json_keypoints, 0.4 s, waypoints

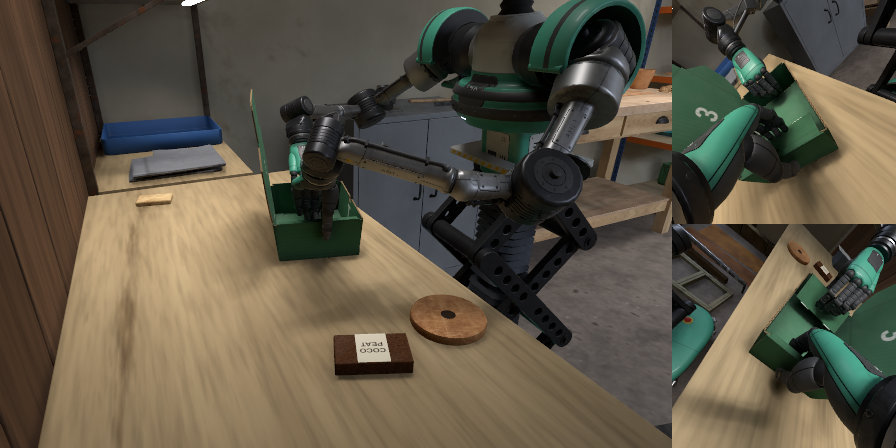R 453 -114 869, -1 -4 -100, 9 99 -4, 4, tips 15 42 123, 20 61 124, 5 60 123, -12 60 121, -28 61 109. L 499 97 901, -2 -9 -100, 18 98 -9, 50, tips 15 -14 124, 21 -79 125, 4 -79 125, -12 -80 122, -28 -82 109. Base. Camera 740 833 1241, -31 -86 -40, -94 34 -1
{"right": {"points": [453.8, -109.3, 988.5, 451.8, -126.1, 869.1, 454.0, -102.4, 868.1], "thumb": [15.3, 41.9, 122.9], "index": [20.4, 61.2, 124.1], "middle": [5.1, 60.3, 123.3], "ring": [-12.0, 59.8, 120.5], "little": [-27.5, 60.8, 108.8]}, "left": {"points": [500.4, 107.6, 1020.8, 504.7, 131.3, 898.2, 492.4, 62.5, 904.5], "thumb": [15.1, -14.1, 124.1], "index": [21.1, -79.1, 125.1], "middle": [4.1, -79.5, 125.1], "ring": [-12.2, -79.8, 121.9], "little": [-27.6, -81.7, 108.8]}, "base": [0.0, 0.0, 0.000]}

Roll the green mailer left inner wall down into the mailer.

{"right": {"points": [454.2, -109.9, 987.0, 452.2, -124.8, 867.5, 454.1, -104.7, 866.7], "thumb": [14.8, 59.5, 115.5], "index": [20.1, 46.9, 118.5], "middle": [5.2, 52.7, 119.6], "ring": [-11.9, 59.2, 120.4], "little": [-27.6, 60.6, 108.7]}, "left": {"points": [499.9, 105.4, 1013.7, 504.5, 131.2, 891.5, 492.3, 62.5, 896.5], "thumb": [15.2, -14.0, 124.1], "index": [21.1, -78.8, 125.2], "middle": [4.1, -79.8, 125.2], "ring": [-12.2, -80.3, 121.8], "little": [-27.5, -82.4, 109.6]}, "base": [0.0, -0.2, -0.001]}
